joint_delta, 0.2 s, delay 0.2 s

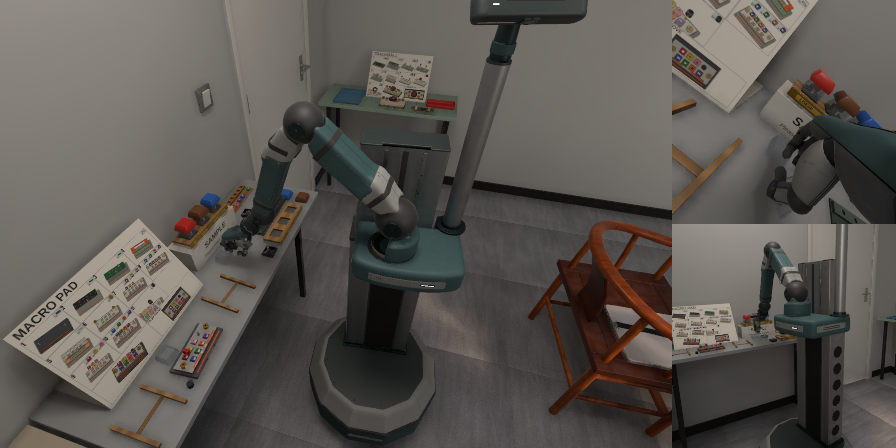R joints 98 41 119 -20 4, 1 -529 809, 4 -6 -100, -20 -98 5, 7, tips 18 31 106, 18 63 108, 6 43 74. Torso joints 617. Base. Camera 787 -43 1691, -75 -12 -65, -17 99 1

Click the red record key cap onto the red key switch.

R489500504496515503t499497500i499503500m500500500 B500500500
